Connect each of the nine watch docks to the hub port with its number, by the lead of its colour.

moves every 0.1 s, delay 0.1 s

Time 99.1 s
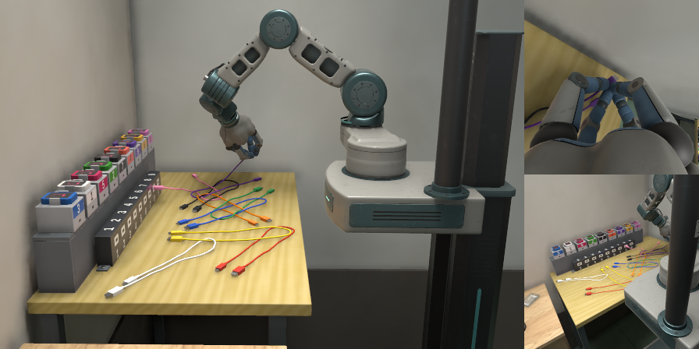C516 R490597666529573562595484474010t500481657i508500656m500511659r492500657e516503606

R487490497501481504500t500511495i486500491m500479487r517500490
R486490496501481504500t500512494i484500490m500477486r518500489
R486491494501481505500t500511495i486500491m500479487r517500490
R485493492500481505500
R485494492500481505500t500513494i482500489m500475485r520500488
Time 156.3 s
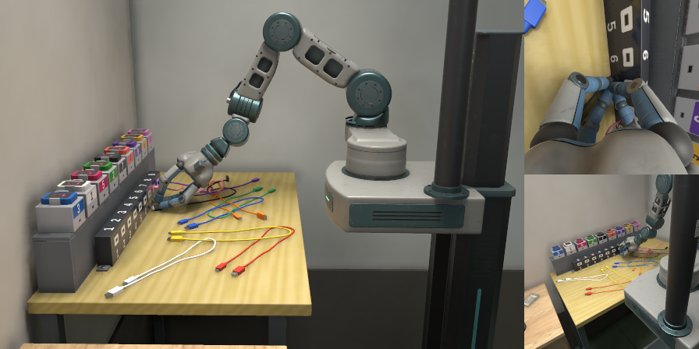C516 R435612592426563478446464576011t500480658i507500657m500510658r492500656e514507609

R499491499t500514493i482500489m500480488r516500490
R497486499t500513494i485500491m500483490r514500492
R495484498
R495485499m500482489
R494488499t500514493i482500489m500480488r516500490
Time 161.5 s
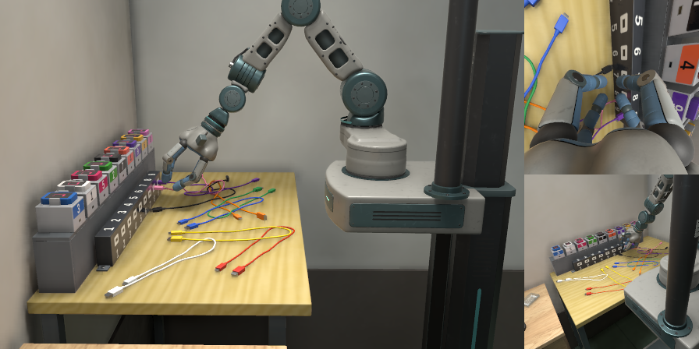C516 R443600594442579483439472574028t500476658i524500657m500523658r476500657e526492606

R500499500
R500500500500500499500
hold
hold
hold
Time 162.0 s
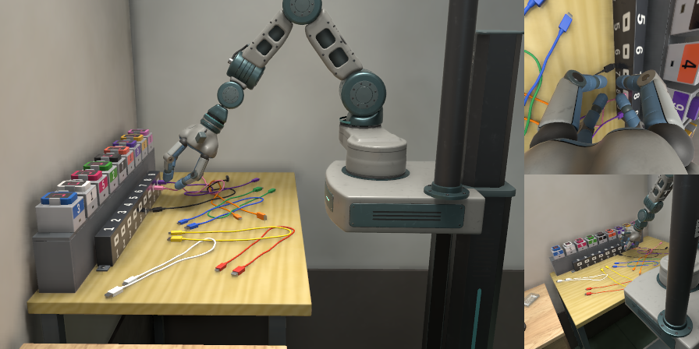C516 R444600594444581483439473574028t500476658i524500657m500523658r476500657e526491606

R501498500501498500500t500503500i498500500m500497500r502500500
R501496499502495500500t500505500i495500500m500495500r505500500
R502494499503491499500t500505500m500495500
R502493499504487498500t500505500i495500500m500495500r505500500
R502492499505484498500t500503499i497500499m500496499r503500499
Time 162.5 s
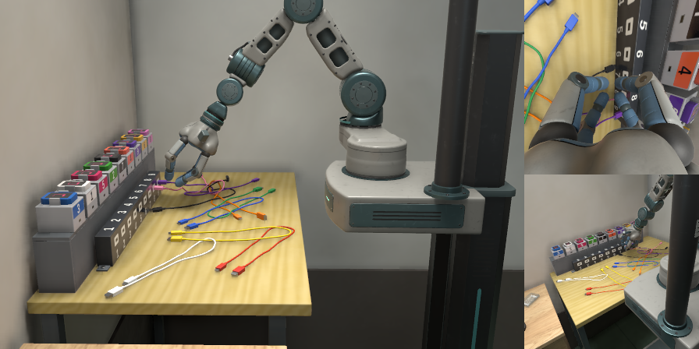C516 R445598594447582480430471565018t500481658i519500657m500519658r481500658e527490607

R502493498506483498500t500508497i489500495m500488495r511500495
R501494497507482498500t500503499i497500499m500496499r504500499
R501495497507482497500t500505498i492500496m500491496r509500496
R501495497506482498500t500497501i505500502m500504502r495500502
R501496498506482498500t500497502i503500502m500505502r496500502
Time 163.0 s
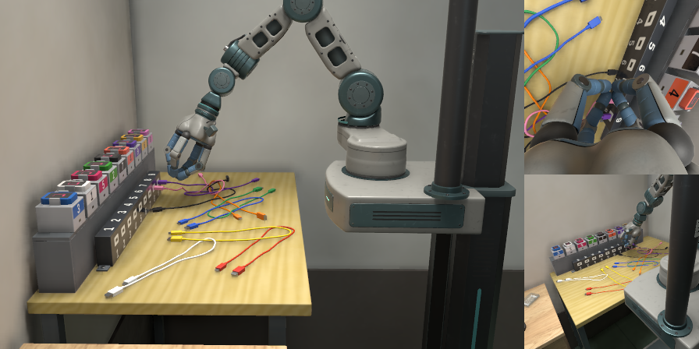C516 R446595592457587475412467535005t500487656i513500655m500511655r488500655e526490608

R501497498506482498500m500505502
R501497498506482498500
R501498498507482498500
R501498499507482498500
R500498498506482497500e494506500
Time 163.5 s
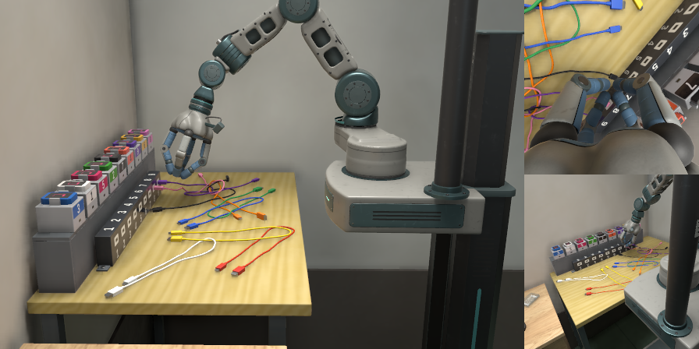C516 R447593591469591473405468500013t500483658i516500657m500516657r483500657e523491608

R500499499506483497500
R501500499506483498500
R500501499507482498500
R499501499507482498500
R499500500507482498500
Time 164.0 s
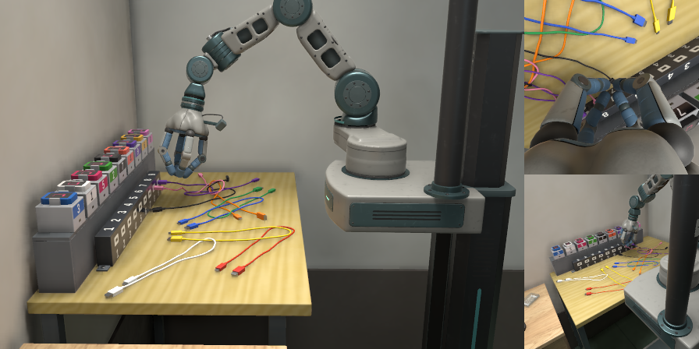C516 R447593591482595476410474466013t500483658i516500657m500516657r483500657e519493607

R500501500506482499500
R499502499506482499500
R499503500507482498500
R499504500507482498500
R499504500507482498500
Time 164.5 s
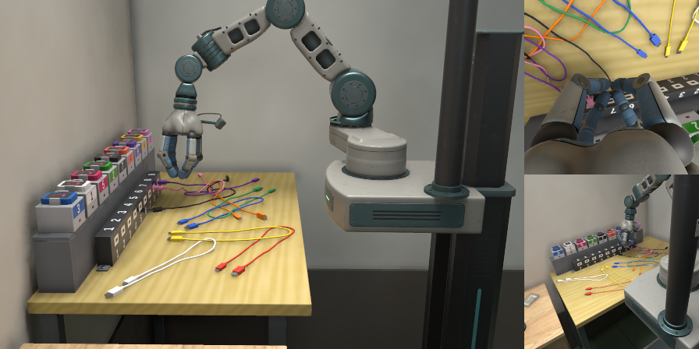C516 R447595591491598483426482435013t500484658i516500657m500516657r483500657e515494604

R499505500507482498500
R498506500507482498500
R498508500506483499500
R498509500506483499500
R498512501507483499500
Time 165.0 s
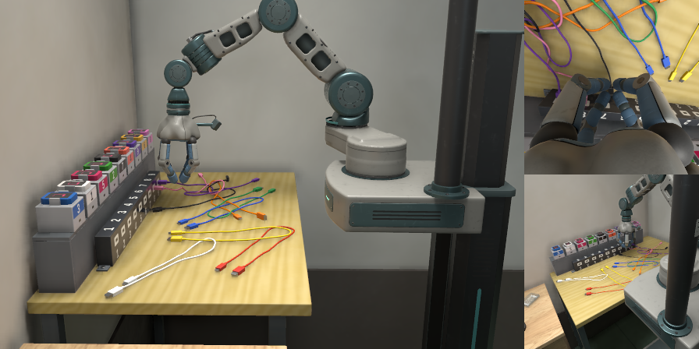C516 R446598592498600493451492413013t500484658i516500657m500516657r483500657e510496600

R498516500506484499500
R499519500505487499500t500498499i502500500m500502500r498500500
R500524500
R500527499502498500500t500498500m500502500
R500525499e492515498
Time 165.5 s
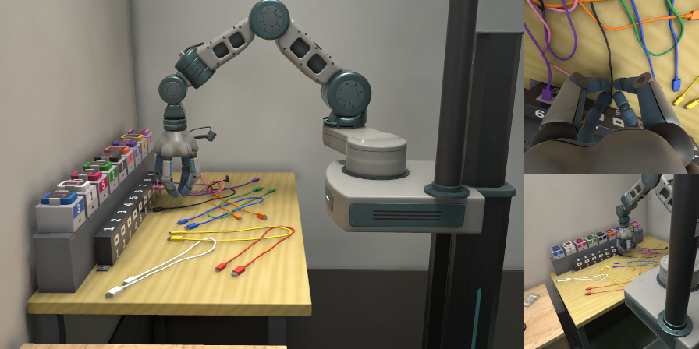C516 R446609592500600500467500406017t500482657i518500657m500518657r482500657e504501597

R500520500500500500500e494512500
R500513501e496508501
R500508500
hold
R500503500
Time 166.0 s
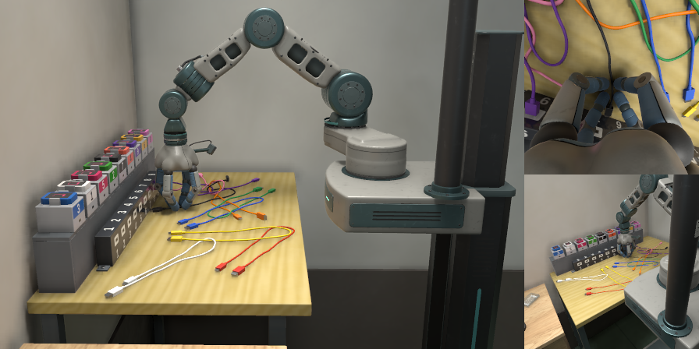C516 R446615592500600500467500406017t500482657i518500657m500518657r482500657e502505597

hold
Rt500505500i496500500m500496500r504500500
hold
Ri496500500m500496500r504500500
Rt500505500i496500500m500496500r504500500
Rt500505500i496500500m500496500r504500500
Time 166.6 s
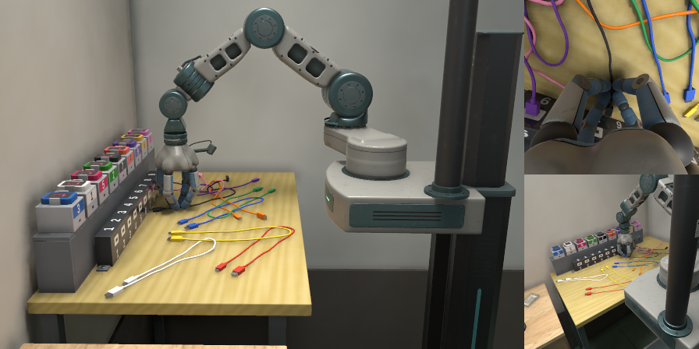C516 R446615592500600500467500405009t500486657i515500657m500515657r485500657e502505597

Ri496500500m500496500r504500500
Rt500505500i495500500m500495500r505500500
Rt500506500i495500500m500495500r505500500
Ri494500500m500494500r506500500
Rt500508499i493500499m500493499r507500499
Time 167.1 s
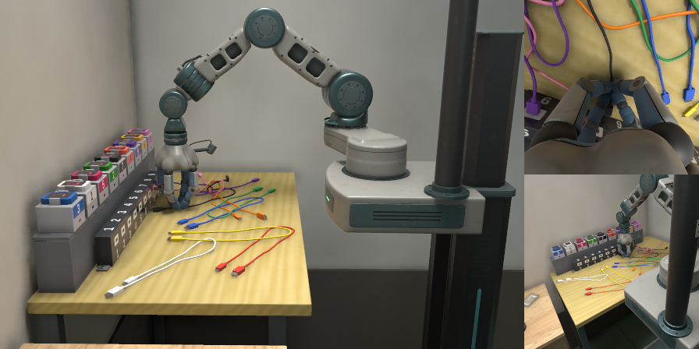C516 R446615592500600500467500406003t500490659i512500659m500512659r488500659e502505597

Rt500508498i491500498m500491498r509500498
Ri490500498m500490498r510500498
Rt500511494i486500493m500486493r514500493
Rt500521488i472500483m500472483r528500483
Rt500530481i461500471m500461471r539500471
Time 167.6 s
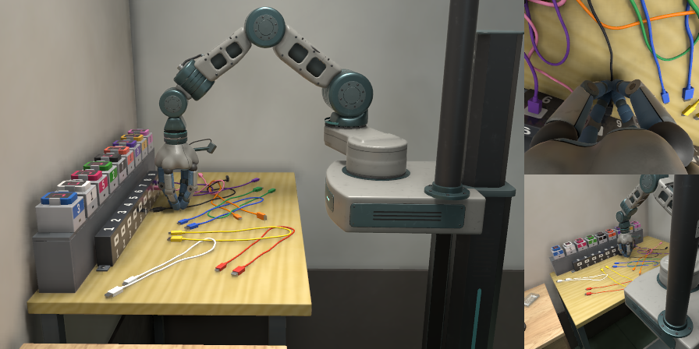C516 R446615592500600500467500405000t500491660i511500661m500510661r489500661e502505597

Rt500531479i459500468m500459468r541500468
hold
hold
Rt500530480
hold
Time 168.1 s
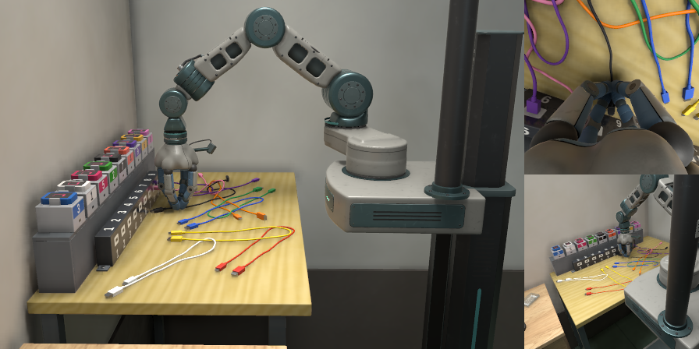C516 R446615592500600500467500405000t500492660i510500660m500509660r490500660e502505597

hold
hold
R504505499500501500500
R508505497500503500500
R514505495500504499500
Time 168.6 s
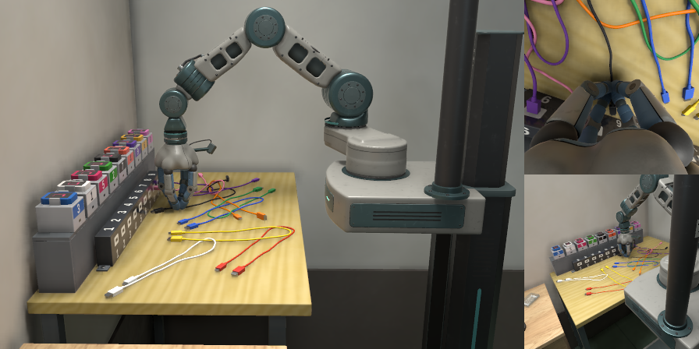C516 R446615592499600500466499406000t500492660i509500660m500509660r490500660e503504597

R519505494500505498500
R518505494500505499500
R516505495500504499500
R513505497500503499500
R509505498500502499500
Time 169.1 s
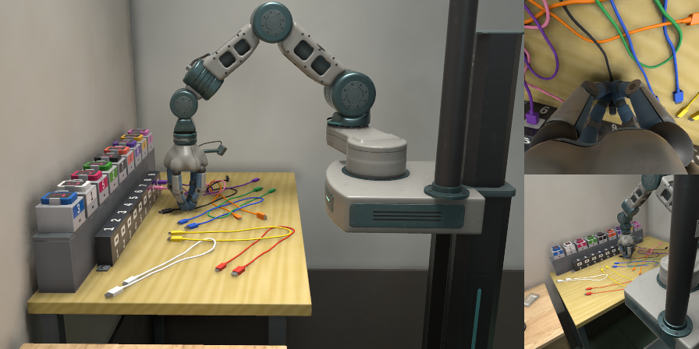C516 R453615589499600500459500409000t500492660i509500660m500509660r490500660e507501596

hold
R504505499499501498500
hold
hold
Rt500528481i461500469m500461469r540500469
